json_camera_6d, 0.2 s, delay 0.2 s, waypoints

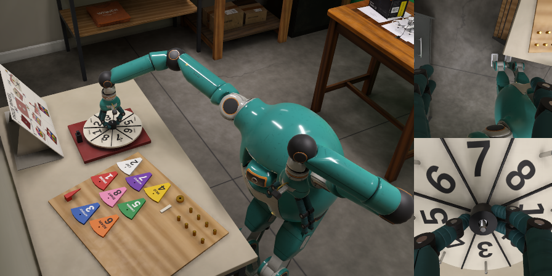R -421 -65 2095, -4 75 66, -88 28 -37, 25, tips 0 -24 145, 12 19 146, -12 19 146. L 226 200 1310, -3 74 67, -62 -54 57, 126, tips 0 75 145, 12 -74 147, -12 -74 147. Base. Camera 1426, 3 -75 -67
{"right": {"position": [-0.421, -0.065, 2.095], "rotation": [0.466, 0.603, -0.647, -0.884, 0.282, -0.374], "gripper": 0.025, "thumb": [0.000, -0.024, 0.145], "index": [0.012, 0.019, 0.146], "middle": [-0.012, 0.019, 0.146]}, "left": {"position": [0.226, 0.200, 1.310], "rotation": [-0.786, 0.396, -0.475, -0.618, -0.538, 0.573], "gripper": 0.126, "thumb": [0.000, 0.075, 0.145], "index": [0.012, -0.074, 0.147], "middle": [-0.012, -0.074, 0.147]}, "base": [0.000, 0.000, 0.000]}

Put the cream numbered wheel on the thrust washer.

{"right": {"position": [-0.422, -0.061, 2.097], "rotation": [0.467, 0.603, -0.647, -0.883, 0.281, -0.375], "gripper": 0.013, "thumb": [0.000, -0.024, 0.145], "index": [0.012, 0.019, 0.146], "middle": [-0.012, 0.019, 0.146]}, "left": {"position": [0.226, 0.201, 1.309], "rotation": [-0.785, 0.396, -0.476, -0.619, -0.537, 0.573], "gripper": 0.126, "thumb": [0.000, 0.075, 0.145], "index": [0.012, -0.074, 0.147], "middle": [-0.012, -0.074, 0.147]}, "base": [0.000, 0.000, 0.000]}
